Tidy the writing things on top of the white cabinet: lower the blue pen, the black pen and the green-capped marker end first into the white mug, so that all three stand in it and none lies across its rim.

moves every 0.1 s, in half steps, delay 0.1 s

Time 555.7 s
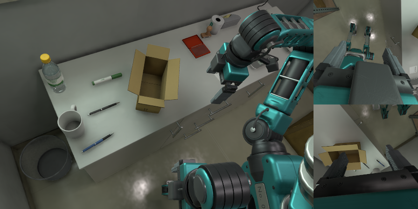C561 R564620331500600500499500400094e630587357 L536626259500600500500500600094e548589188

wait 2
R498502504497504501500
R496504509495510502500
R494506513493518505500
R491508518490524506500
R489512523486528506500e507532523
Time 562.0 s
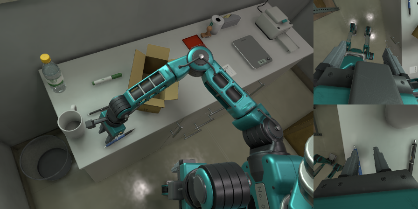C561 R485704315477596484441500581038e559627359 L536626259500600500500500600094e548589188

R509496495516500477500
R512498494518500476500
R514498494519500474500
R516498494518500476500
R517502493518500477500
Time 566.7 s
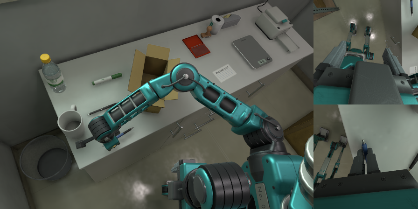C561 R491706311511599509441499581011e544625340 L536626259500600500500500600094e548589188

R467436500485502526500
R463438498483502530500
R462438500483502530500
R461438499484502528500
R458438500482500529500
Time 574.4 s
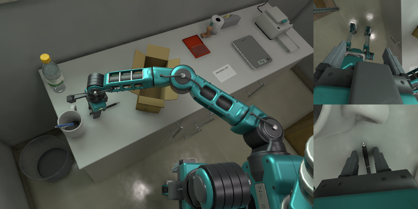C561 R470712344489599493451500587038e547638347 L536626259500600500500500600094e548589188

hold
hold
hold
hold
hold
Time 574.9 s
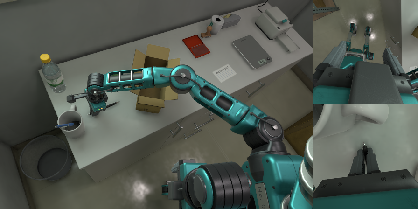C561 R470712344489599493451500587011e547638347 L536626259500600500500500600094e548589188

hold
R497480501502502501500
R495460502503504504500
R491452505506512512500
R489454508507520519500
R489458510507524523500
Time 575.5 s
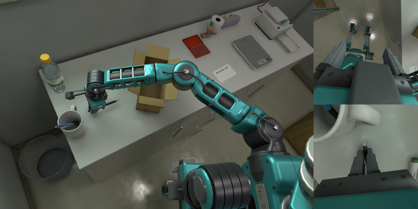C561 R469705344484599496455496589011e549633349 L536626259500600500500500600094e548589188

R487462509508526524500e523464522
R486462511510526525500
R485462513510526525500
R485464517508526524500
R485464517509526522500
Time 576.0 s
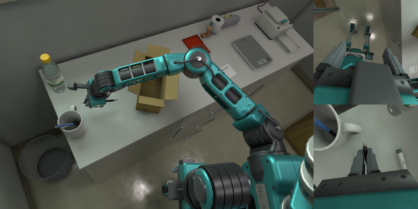C561 R465694348463592511480480596011e555624355 L536626259500600500500500600094e548589188

R483462516511526523500e510494507
R484462515510526525500
R486464515508526524500
R485462513510526525500
R484460510510526525500
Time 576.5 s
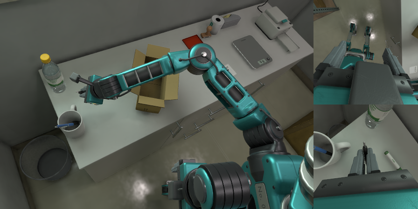C561 R461683352448580530510470595011e558621357 L536626259500600500500500600094e548589188

R485460508508526524500
R488460503508526524500
R488462497510526525500
R490464493510528525500
R492464489510528525500
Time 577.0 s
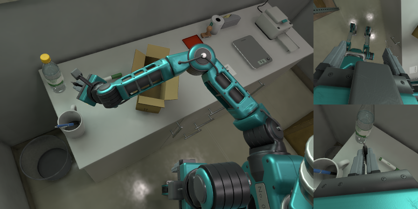C561 R457672353441563551540468586011e555618353 L536626259500600500500500600094e548589188

R494466486510526525500
R495468482508526524500
R494470480508526524500
R496470476510526525500
R499472475510526525500e472498451
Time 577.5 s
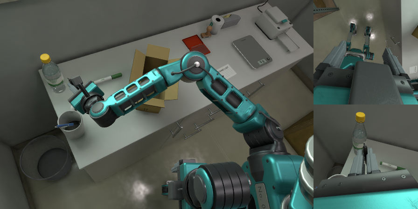C561 R455663349444544571567473569011e548618344 L536626259500600500500500600094e548589188

R501474474509526522500e471500446
R501474474511526523500
R500476471510526525500
R501478470508526524500
R503478470508526524500
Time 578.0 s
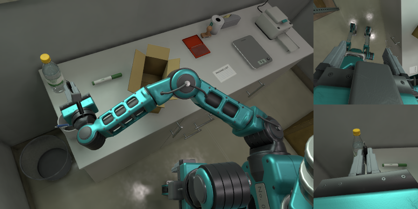C561 R455656342457524587587486547011e540619329 L536626259500600500500500600094e548589188

R502484472509524522500
R501486474508520520500e485518439
R502492481506514514500
R502496486505510509500
R501500494502506505500
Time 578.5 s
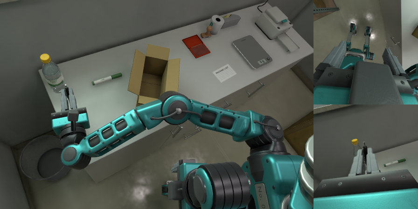C561 R456651335472510596596501528011e535625313 L536626258500600500500500600094e548589188

hold
R500500500
hold
R500502500
R501514498
R501526494
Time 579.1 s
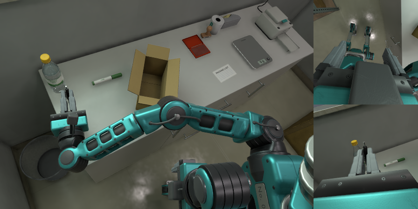C561 R456651334474508596597503525011e534626311 L536626259500600500500500600094e548589188

R500538491
R501548489
R502558487
R502562486
R502562486
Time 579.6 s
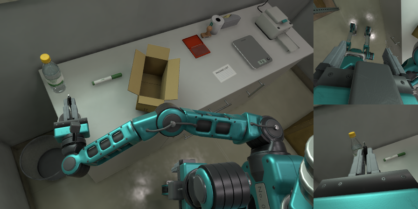C561 R456663331475508596597503525011e533633308 L536626259500600500500500600094e548589188

R502560487
R501552489
R500542491
R501528494
R501518494
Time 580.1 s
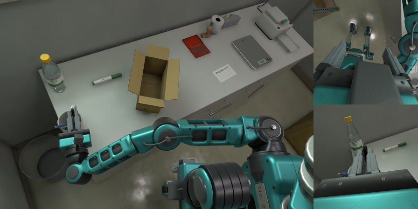C561 R457678328475508596597503525011e534645301 L536626259500600500500500600094e548589188

R501510498
hold
hold
hold
R500500500500500500512
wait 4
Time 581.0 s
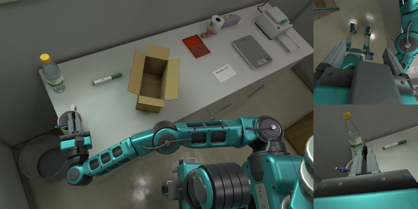C561 R457680327474508596597503525011e534647299 L536626259500600500500500600094e548589188

hold
hold
hold
hold
hold
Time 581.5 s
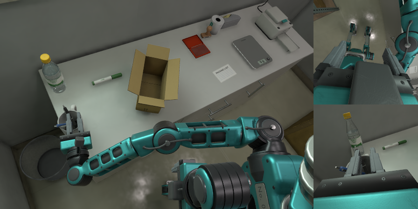C561 R457680327474508596597503525023e534647299 L536626259500600500500500600094e548589188

R500480496499500497500
R499460493498498495500
R493452501494494486500
R487456514490492475500
R483460525485490471500
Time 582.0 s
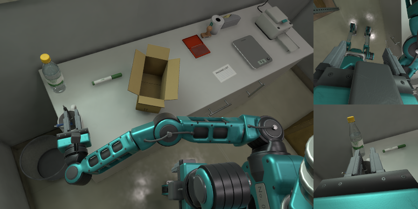C561 R456672327472514595596496529023e533640303 L536626259500600500500500600094e548589188

R483466532486488469512
R482472533486486469500
R481476535486484469500
R484478539486482469500
R487480540488482470500
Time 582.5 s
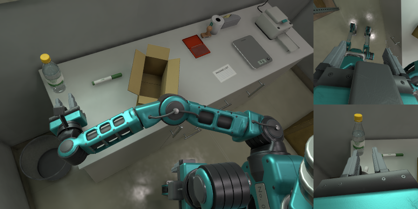C561 R451664336468535588586473543035e534628314 L536627259500600500500500600094e548589188

R488484543487480472500
R490488544487480472500
R494492546487478472500
R497496547489478472500
R502500547488476474500
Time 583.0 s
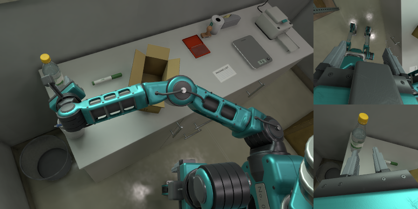C561 R448661349464555575566458562035e538622326 L536626259500600500500500600094e548589188

R504506546488474474500
R510512545487474476500
R514516545489474477500
R518518542489472477500
R518522537488472479500
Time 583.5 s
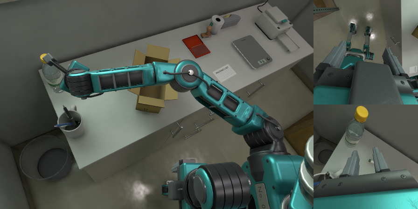C561 R451663361463572559538454580035e544621338 L536626259500600500500500600094e548589188

R520526536488472479500
R521530535487470481500
R522532533489470481500
R523534531488468483500
R523536526487468485500
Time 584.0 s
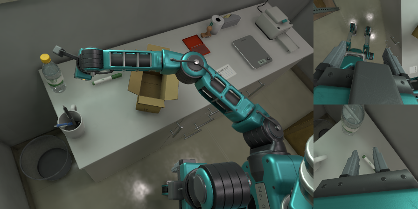C561 R457671371464585539505460591035e550623349 L536626259500600500500500600094e548589188

R522538524489468486500
R521540521489466486500
R521544521486466487500
R520550518487466489500
R520558518489468490500
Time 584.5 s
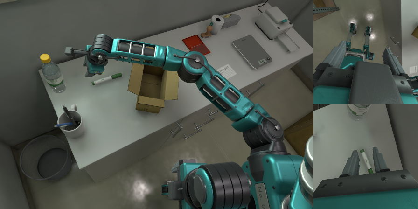C561 R463682377466593517471473592035e554629354 L536626259500600500500500600094e548589188

R521570517490476493500
R520576514493484497500
R515562510496492498500
R509542504
R504520502
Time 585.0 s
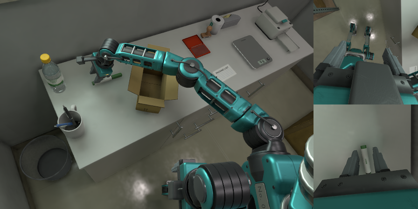C561 R468700381469595505455481587035e554638355 L536626259500600500500500600094e548589188

R502506501
hold
hold
R497526501
R494548504
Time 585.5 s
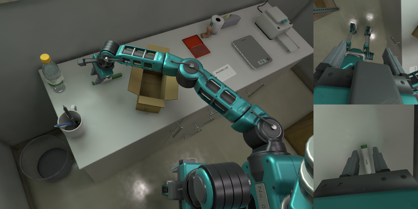C561 R468702381468595505455480587035e555640356 L536626259500600500500500600094e548589188

R495542502
R497522501
R500508500
hold
hold
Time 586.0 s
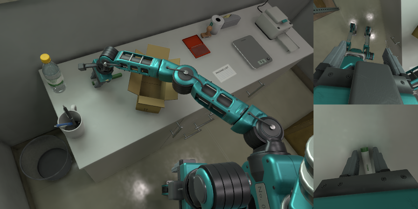C561 R467710381469595505455481587035e552644352 L536626259500600500500500600094e548589188

R500500500500500500465
hold
R500500500
hold
hold
hold
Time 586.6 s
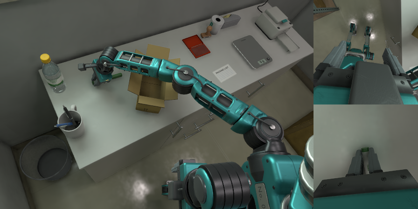C561 R467710381469595505455481587017e552644352 L536626259500600500500500600094e548589188

hold
hold
R498482495
R493460488502502501500
R486440482506508505500
R482430478509516509500
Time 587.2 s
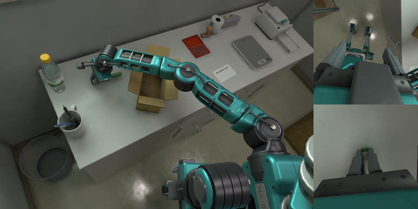C561 R466704380468594507456479588016e553642353 L536626259500600500500500600094e548589188

R480436482511522514500
R481448484512526517500e512462512
R478456485514526518500
R476458486513526519500
R473460483512526521500
